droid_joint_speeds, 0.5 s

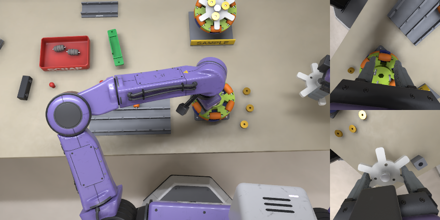R joints 124 62 74 100 -27 -126 17, 483 -309 167, 0 0 -100, 91 -42 0, 82. L joints 119 27 75 106 -35 -99 50, 425 36 102, 0 0 -100, 81 58 0, 47. Torso joints 580. Base. Camera 142 132 963, 29 1 -96, 5 -100 0

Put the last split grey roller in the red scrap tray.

[0.00, 0.00, 0.00, 0.00, 0.00, 0.00, 0.00, 0.21, -0.24, -0.02, 0.28, -0.26, 0.02, -0.38, -1.07, 0.50, 0.000, 0.000, 0.000, 0.000]
